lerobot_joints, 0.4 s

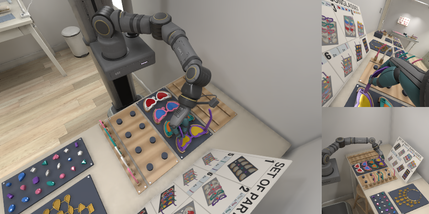R joints -50 87 -86 67 51 59 95, 648 21 940, 43 0 -90, -3 -100 -1, 0, tips 13 34 105, 13 47 106, 6 37 55. Torso joints 584. Base. Camera 799 -150 1434, -50 29 -82, 52 85 -2
{"j1.pos": -50.5, "j2.pos": 87.0, "j3.pos": -86.0, "j4.pos": 66.6, "j5.pos": 50.8, "j6.pos": 59.4, "j7.pos": 94.8, "grip.pos": 0, "thumb_x.pos": 12.8, "thumb_y.pos": 34.1, "thumb_z.pos": 105.0, "index_x.pos": 13.4, "index_y.pos": 46.6, "index_z.pos": 105.9, "middle_x.pos": 5.6, "middle_y.pos": 37.0, "middle_z.pos": 55.1, "t1.pos": 583.6, "forward.pos": 0.0, "left.pos": 0.0, "turn_left.pos": 0.0}

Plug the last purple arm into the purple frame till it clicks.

{"j1.pos": -48.0, "j2.pos": 89.5, "j3.pos": -87.0, "j4.pos": 60.8, "j5.pos": 48.9, "j6.pos": 60.5, "j7.pos": 97.8, "grip.pos": 1, "thumb_x.pos": 12.9, "thumb_y.pos": 42.4, "thumb_z.pos": 102.0, "index_x.pos": 14.5, "index_y.pos": 38.9, "index_z.pos": 103.4, "middle_x.pos": 5.5, "middle_y.pos": 36.9, "middle_z.pos": 54.9, "t1.pos": 583.6, "forward.pos": 0.0, "left.pos": 0.0, "turn_left.pos": 0.0}
